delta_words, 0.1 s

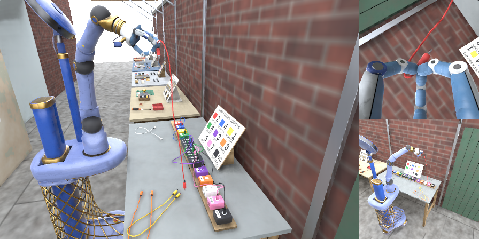R -84 56 853, 86 46 -22, -3 48 88, 0, tips 0 -10 133, 6 2 130, -5 7 135. Base. Camera 1618, -1 38 92, 100 2 0

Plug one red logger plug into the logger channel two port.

R left 4 up 2 away 8 tipaway 0 close 1t500511492i488495491m516487484 B500500500
